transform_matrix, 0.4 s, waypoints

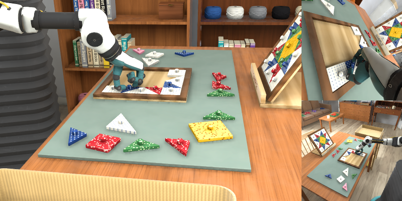R 438 -486 20, -1 0 -100, 93 37 -1, 12, tips 18 28 107, 17 66 108, 6 44 69, -10 42 60, -22 41 54. Base. Camera 333 -1500 414, 15 91 -39, 98 -18 -3
matrix: -0.370 0.929 -0.005 0.438 0.929 0.370 -0.004 -0.486 -0.001 -0.006 -1.000 0.020; gripper: 0.012; thumb: 0.018 0.028 0.107; index: 0.017 0.066 0.108; middle: 0.006 0.044 0.069; ring: -0.010 0.042 0.060; little: -0.022 0.041 0.054
base: 0.000 0.000 0.000

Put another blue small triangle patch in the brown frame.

matrix: -0.349 0.937 0.003 0.438 0.937 0.349 0.000 -0.491 -0.001 0.003 -1.000 0.037; gripper: 0.011; thumb: 0.018 0.029 0.106; middle: 0.006 0.044 0.074; ring: -0.010 0.040 0.065; little: -0.021 0.038 0.057
